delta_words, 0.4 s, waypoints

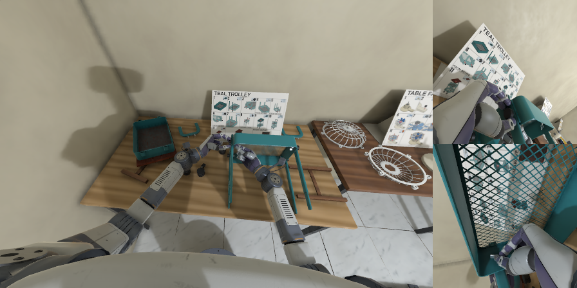R 98 532 444, -82 -45 36, 12 48 87, 0, tips 16 39 125, 16 52 126, 7 45 63, -10 43 56, -22 41 51. L 55 517 453, 100 0 -8, -8 9 -99, 25, tips 17 -27 125, 24 -67 125, 6 -66 125, -10 -43 56, -22 -42 51. Base. Head 5 49. Camera 678, 0 76 65, 100 0 0

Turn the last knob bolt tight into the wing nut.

R right 0t502507498i501493498m500500501r500500500l500499501 L right 2 up 1 near 1 tipnear 27 tipleft 2 open 1t499500499i500500500m500500500r500501502l500501502 B500500500 E500500
